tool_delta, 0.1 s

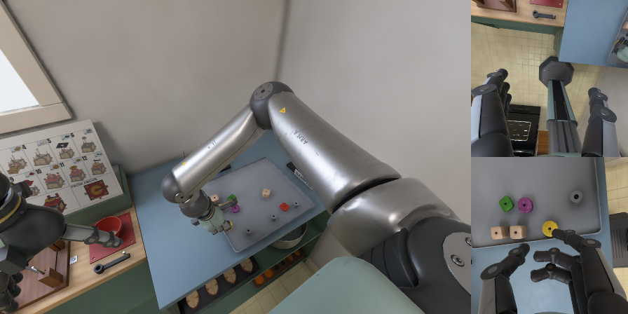R -53 653 376, 23 93 29, 43 17 -89, 10, tips 0 -43 145, 23 13 146, 0 -15 123, -23 -20 110. L -289 364 130, 0 100 0, 85 0 53, 126, tips 0 76 145, 23 -74 147, 0 -74 147, -23 -74 147. Base. Head -32 42. Camera 729, 0 67 74, 100 0 0

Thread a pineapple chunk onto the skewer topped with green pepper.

R498505504499500501499t500499500i500500500m500500500r500500500 L500500500500500500500 B500500500
